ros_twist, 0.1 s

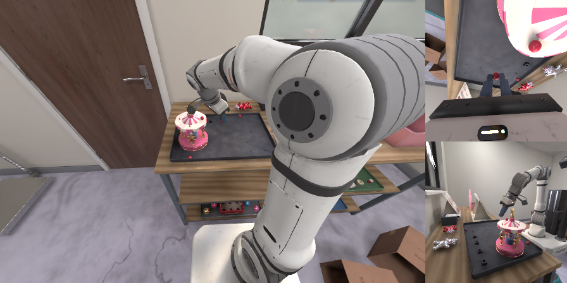R 509 84 152, 24 -38 -89, 85 53 0, 15. Base. Camera 5 147 518, 71 -3 -71, -4 -100 0

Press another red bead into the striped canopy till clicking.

twist: {linear: {x: -0.098, y: 0.231, z: 0.094}, angular: {x: 0.03, y: 0.06, z: 0.23}}
gripper: {position: 0.000}
cmd_vel: {linear: {x: 0.000, y: 0.000}, angular: {z: 0.00}}
